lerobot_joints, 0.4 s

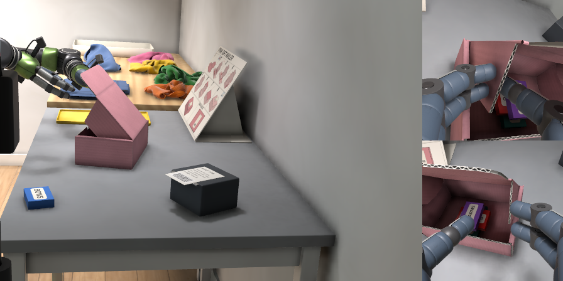R joints -4 -18 118 61 -65 44, 506 -74 984, 82 27 -50, 30 -95 -3, 35, tips 0 -27 145, 12 25 147, -12 25 146. L joints 9 -7 93 84 -66 33, 578 135 920, 83 -32 -46, -16 -92 35, 0, tips 0 10 145, 12 -5 143, -12 -10 146. Torso joints 696. Base. Camera 953 -1481 1284, -4 96 -28, 100 6 7
{"right_j1.pos": -3.8, "right_j2.pos": -18.1, "right_j3.pos": 118.2, "right_j4.pos": 60.9, "right_j5.pos": -65.0, "right_j6.pos": 44.4, "right_grip.pos": 28, "right_thumb_x.pos": 0.0, "right_thumb_y.pos": -26.8, "right_thumb_z.pos": 145.2, "right_index_x.pos": 11.5, "right_index_y.pos": 25.2, "right_index_z.pos": 146.7, "right_middle_x.pos": -11.5, "right_middle_y.pos": 25.2, "right_middle_z.pos": 146.2, "left_j1.pos": 8.9, "left_j2.pos": -7.5, "left_j3.pos": 93.2, "left_j4.pos": 84.0, "left_j5.pos": -66.2, "left_j6.pos": 33.4, "left_grip.pos": 0, "left_thumb_x.pos": 0.0, "left_thumb_y.pos": 9.6, "left_thumb_z.pos": 144.5, "left_index_x.pos": 11.5, "left_index_y.pos": -5.0, "left_index_z.pos": 142.9, "left_middle_x.pos": -11.5, "left_middle_y.pos": -9.9, "left_middle_z.pos": 145.9, "t1.pos": 696.5, "forward.pos": 0.0, "left.pos": 0.0, "turn_left.pos": 0.0}

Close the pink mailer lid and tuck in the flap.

{"right_j1.pos": -12.4, "right_j2.pos": -19.8, "right_j3.pos": 128.1, "right_j4.pos": 40.5, "right_j5.pos": -70.3, "right_j6.pos": 48.0, "right_grip.pos": 28, "right_thumb_x.pos": 0.0, "right_thumb_y.pos": -26.9, "right_thumb_z.pos": 145.1, "right_index_x.pos": 11.5, "right_index_y.pos": 25.6, "right_index_z.pos": 146.8, "right_middle_x.pos": -11.5, "right_middle_y.pos": 25.1, "right_middle_z.pos": 146.2, "left_j1.pos": 8.9, "left_j2.pos": -7.4, "left_j3.pos": 92.9, "left_j4.pos": 84.0, "left_j5.pos": -66.1, "left_j6.pos": 33.4, "left_grip.pos": 0, "left_thumb_x.pos": 0.0, "left_thumb_y.pos": 3.1, "left_thumb_z.pos": 141.2, "left_index_x.pos": 11.5, "left_index_y.pos": 1.2, "left_index_z.pos": 140.3, "left_middle_x.pos": -11.5, "left_middle_y.pos": -6.7, "left_middle_z.pos": 145.0, "t1.pos": 696.3, "forward.pos": 0.0, "left.pos": 0.0, "turn_left.pos": 0.0}
